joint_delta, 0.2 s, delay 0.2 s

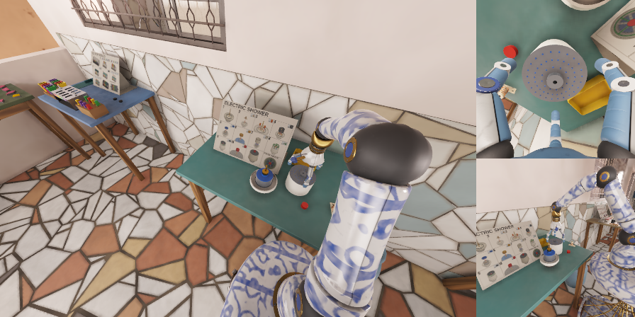R joints -9 27 -6 99 4 53 -6, 532 33 941, 3 1 -100, 99 12 3, 133, tips 0 -74 147, 64 37 147, -65 37 147. Torso joints 506. Base. Camera 14 177 1528, 63 22 -75, 33 -94 0

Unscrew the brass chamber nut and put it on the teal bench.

R500499500497500505501501t500500500i500500500m500500500 B500500500
